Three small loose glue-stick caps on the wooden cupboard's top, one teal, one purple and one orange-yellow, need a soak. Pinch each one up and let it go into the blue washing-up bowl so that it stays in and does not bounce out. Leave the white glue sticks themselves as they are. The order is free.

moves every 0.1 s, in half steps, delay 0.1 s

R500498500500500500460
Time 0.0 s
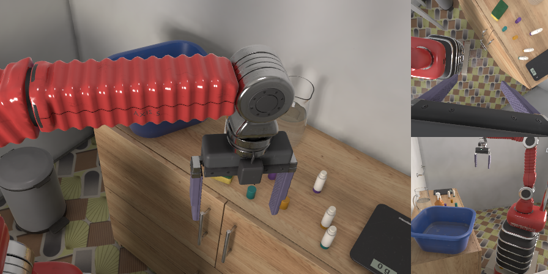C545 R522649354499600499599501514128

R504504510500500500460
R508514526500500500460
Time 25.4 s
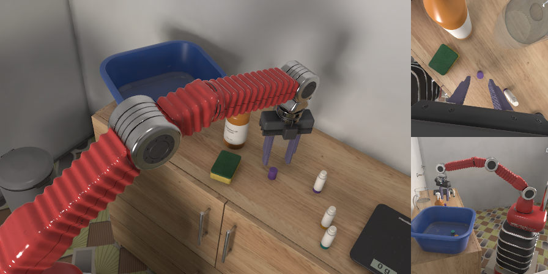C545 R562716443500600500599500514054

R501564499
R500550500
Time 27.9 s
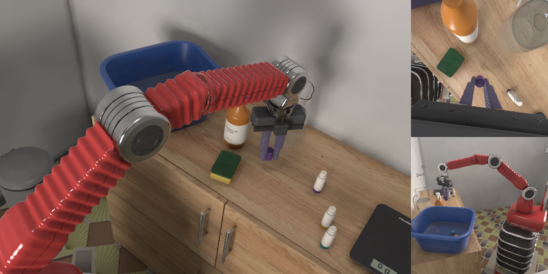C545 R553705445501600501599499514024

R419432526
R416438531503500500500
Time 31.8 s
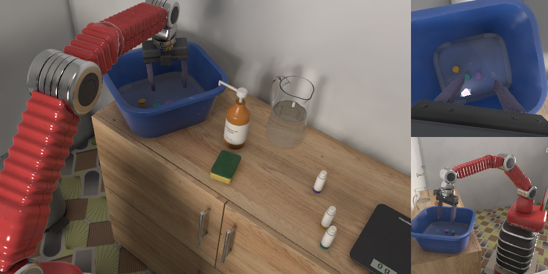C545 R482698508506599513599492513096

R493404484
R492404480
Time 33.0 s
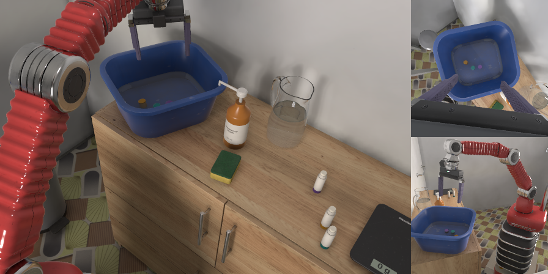C545 R479668500506599513599492513127

hold
hold
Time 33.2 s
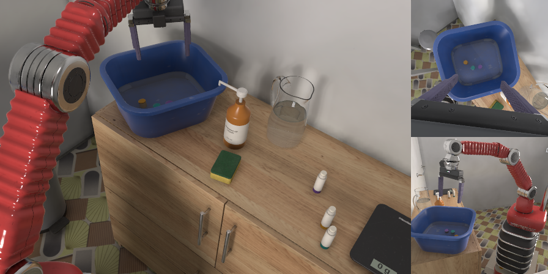C545 R479668500506599513599492513127

hold
hold
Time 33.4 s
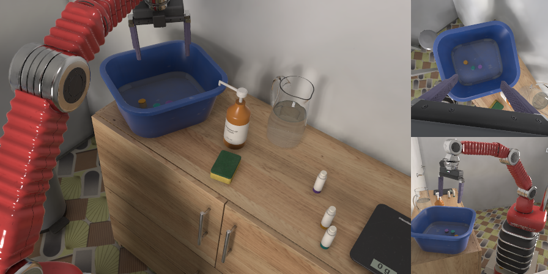C545 R479668500506599513599492513127

hold
hold
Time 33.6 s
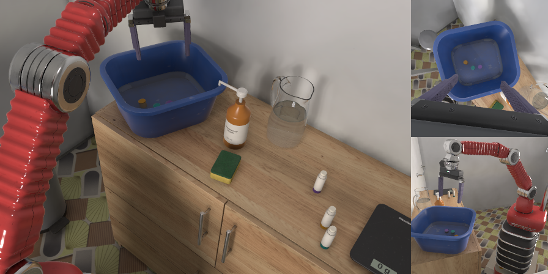C545 R479668500506599513599492513127

hold
hold
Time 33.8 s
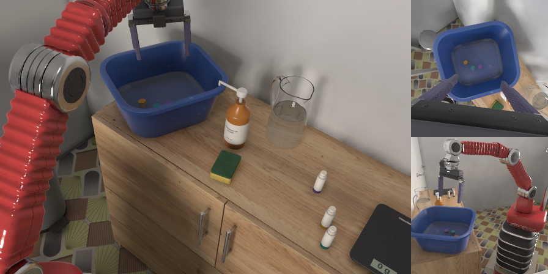C545 R479668500506599513599492513127

hold
hold
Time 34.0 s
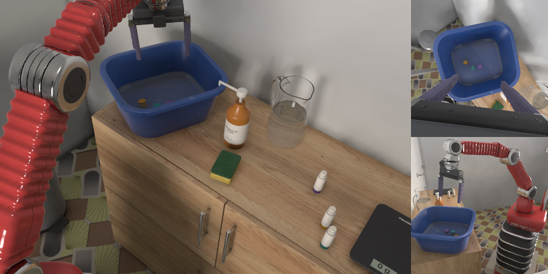C545 R479668500506599513599492513127

hold
hold
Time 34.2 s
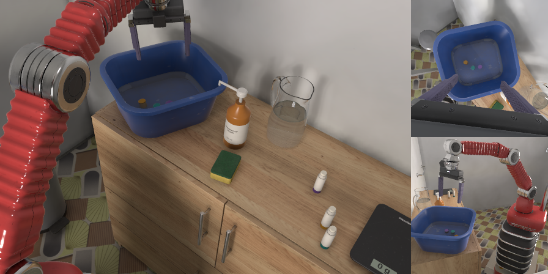C545 R479668500506599513599492513127

done
